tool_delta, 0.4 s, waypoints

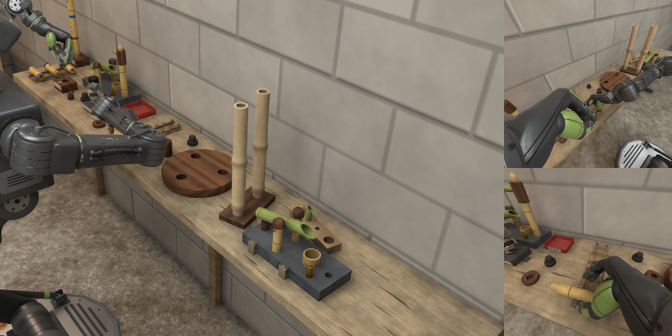R -430 903 1671, -37 83 42, 76 0 65, 45, tips 15 17 124, 24 77 125, 6 77 125, -10 40 66, -21 39 60. L -588 659 1657, 17 86 -49, -94 -1 -35, 0, tips 15 -41 124, 23 -50 125, 6 -49 125, -10 -42 60, -22 -40 55. Base. Camera 971, 2 53 85, 100 -4 0

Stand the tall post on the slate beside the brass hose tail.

R494500508500500500491t500505500i500495500m500495500r500499499l500501499 L500500500500500499500t500498499i499502499m500501500r500500500l500500500 B500500500
